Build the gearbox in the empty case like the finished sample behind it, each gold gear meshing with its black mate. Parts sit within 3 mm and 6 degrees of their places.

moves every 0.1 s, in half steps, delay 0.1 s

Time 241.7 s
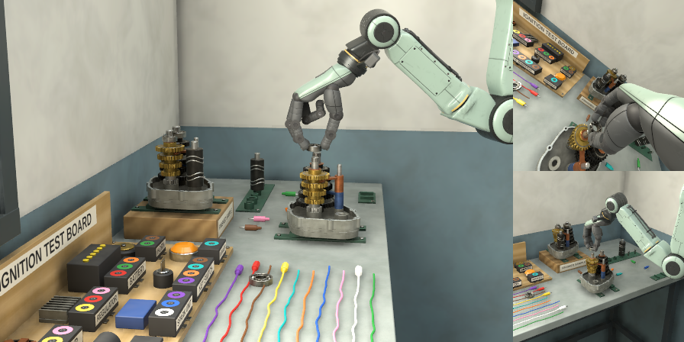C512 R531563622500600500401500515022t520535649i531577650m507577649r486551567e632552636

hold
hold
R497504501496500498500
R497508503495500497500
R497508501496500498500m501493498
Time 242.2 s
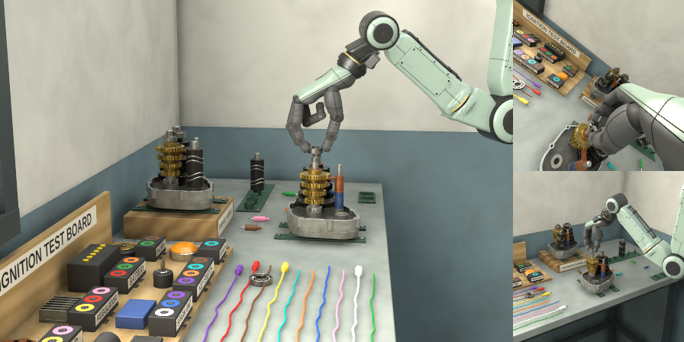C512 R531564622501600498401501515022t520535649i531577650m507577649r486551567e632552636

R500508500
R500510500
R500510500
R500506500
hold
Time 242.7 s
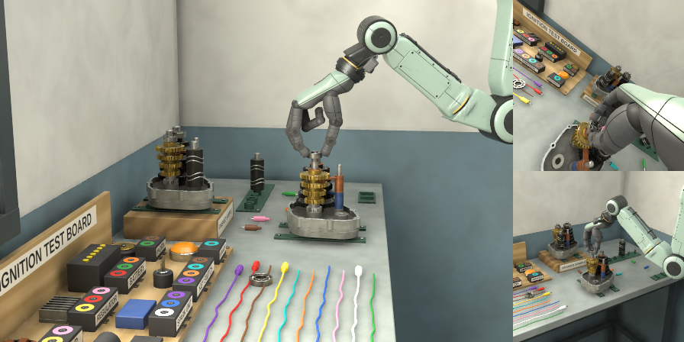C512 R531566622501600497401502515023t520535649i531577650m509577650r486551567e633553637

Ri498491497
hold
Rt500511497i498494498m499494498
Rt500504499i500498499m500498499
Rt501500500i501501500m500501500
hold
Rt500499500i500501500m500501500
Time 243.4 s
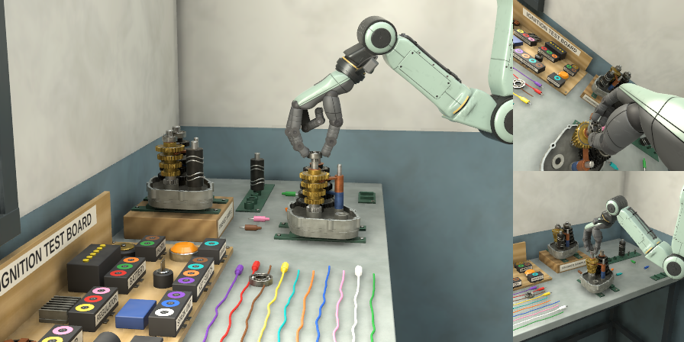C512 R530566622501600497401502515025t520534649i531578650m509578650r486551567e633553637

Ri500501500m500501500
Rt500498500i500503500m500503500
Ri500502500
hold
Rr500499503
Rm500499500r500499506
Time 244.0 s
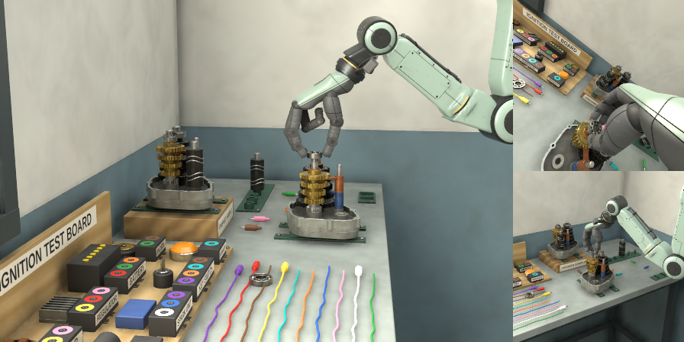C512 R530566622501600497401502515030t520532649i531580650m509582650r486551568e633553637

R502490501501500503500i499500500r500499506
R503480499502500505500r500499507
R503482499505500509500r500499506
R503488499506500511500r500499505
R503494499505500509500r500499503
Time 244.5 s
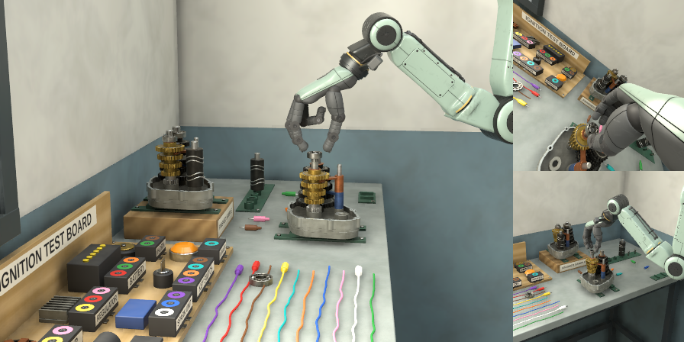C512 R531563622496600499401496515030t520532649i531581650m509581650r486549578e634553637

hold
hold
hold
Rt500504500i500497500m500496500
Rt500505500i500496500m500495500
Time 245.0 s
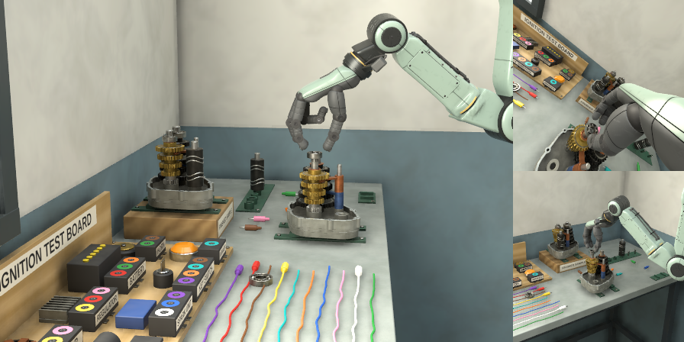C512 R531563622494600501401493515030t520532649i531580650m509580650r486548580e637553637

Rt500505500i500496500m500495500
Rt500504500i500496500m500495500
Rt500504500i500496500
Rt500504499i500498500m499497499
Rt502520494i499491497m499490496r500500498
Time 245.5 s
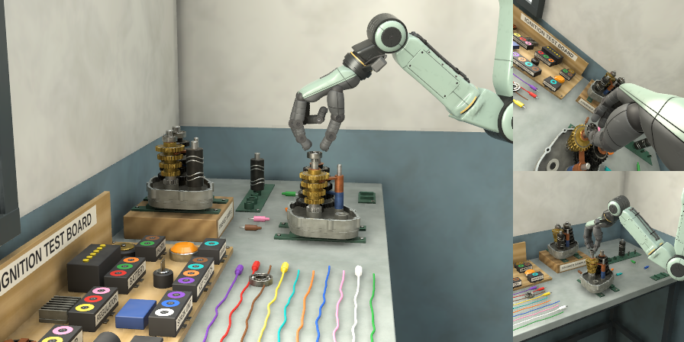C512 R531563622494600501401494515016t520539649i531574650m509573650r486548580e636553637

Rt500501500i500498500m500499500r501500500
Rt501509497i499495498m500496498r500500499
Rt499490503i501503502m500505502r500500501
hold
hold
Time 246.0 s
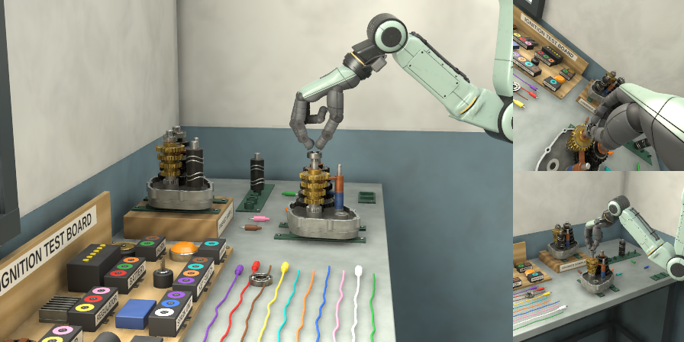C512 R531563622494600501401494515006t520545647i530570649m508570649r487548579e636553637

R500502500
R500508500
R502514501
R504516502
R504518502
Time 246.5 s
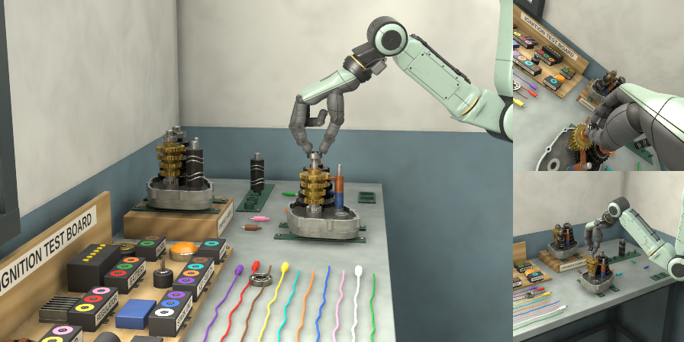C512 R531564622493600501401493515013t520540649i531572650m508572649r487548579e637553637

R504524500
R504528500
R503532499t499500500m501500501
R503536499
R504536500i499500499
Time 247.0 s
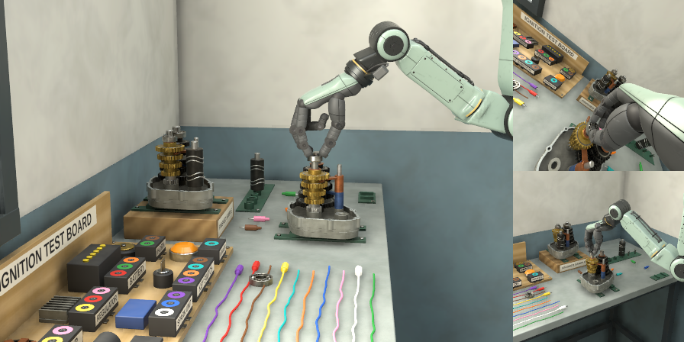C512 R531567622492600501401492515013t519540648i531572650m508572649r487548579e640553638

R504538500
R504542500t500499501
R506542501t500501500
R506540501t501508498i500496499m499497499r500500498
R506538501t501516495i499492498m499493498r500500496
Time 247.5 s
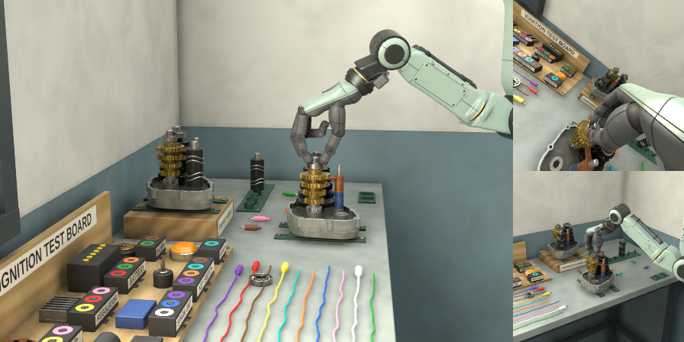C512 R531570622491600501401491515013t520541648i530573649m509573649r487548579e642553638

Rt502520493i499490497m499491497
Rt503521492i498487496m499491497r500500496
Rt502518493i498488496m500494498r500500497
Rt502515495i498489497m500495499r500500497
R500526500t501511496i498491497m501500500
